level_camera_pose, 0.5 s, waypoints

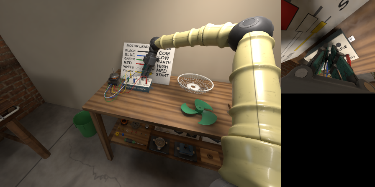R 34 421 798, -30 95 -10, 32 1 -95, 11. Head -21 37. Camera 509, 0 61 80, 100 0 0
R509605449470595490532501405011 E500500

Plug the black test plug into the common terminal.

R509609449471595490532500405000 E501500
